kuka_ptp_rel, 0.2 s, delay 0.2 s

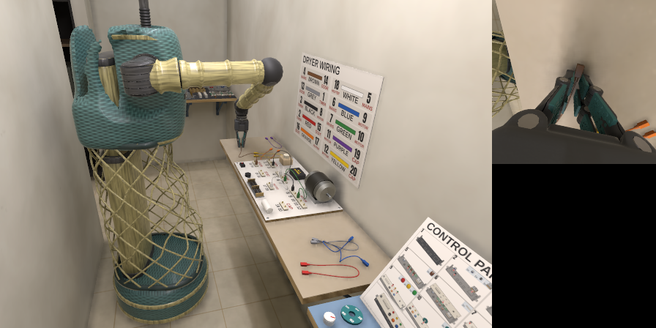R joints 94 -12 58 99 90 61 16, 466 294 869, 0 -6 -100, 100 6 0, 12. Torso joints 797. Base. Camera 442 -1426 1589, 3 89 -45, 100 -2 3

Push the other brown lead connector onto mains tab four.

PTP_REL {A1 1.55, A2 0.75, A3 0.69, A4 1.46, A5 1.05, A6 1.24, A7 -1.01}
GRIP(8.8)
